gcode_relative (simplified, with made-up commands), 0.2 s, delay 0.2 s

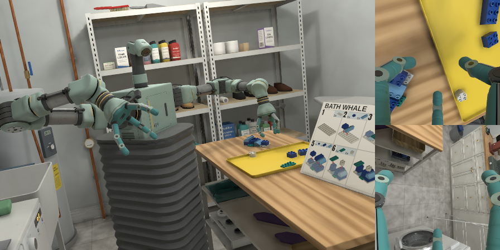R 339 -431 306, 78 1 -62, 29 -90 34, 142, tips 0 -82 147, 71 41 147, -71 41 147. L 479 412 90, 23 -16 -96, 81 -52 28, 76, tips 0 46 147, 40 -23 147, -40 -23 147. Base. Camera 943 -1198 501, -50 85 -19, 87 48 -13

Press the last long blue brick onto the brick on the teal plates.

T1 G91 G1 X-0.1 Y-0.3 Z-0.1
T2 G91 G1 X43.9 Y-22.4 Z-2.7 A-2.3 B-2.4 C-7.2 S76.7
